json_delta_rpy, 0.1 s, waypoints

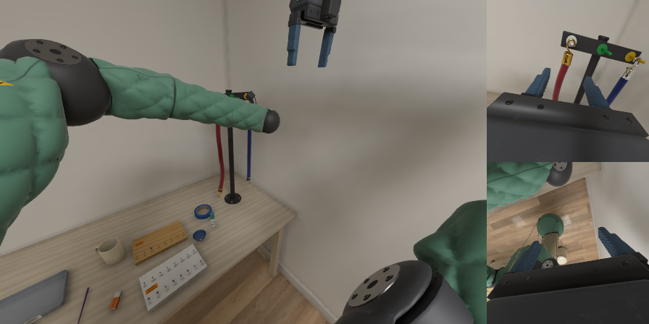R 445 -463 828, 0 0 -100, 0 -100 0, 110. L 788 -442 652, 99 10 1, 10 -99 0, 65. Camera 136 -60 789, 74 -49 -45, -56 -83 0

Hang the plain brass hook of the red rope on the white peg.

{"done": true}
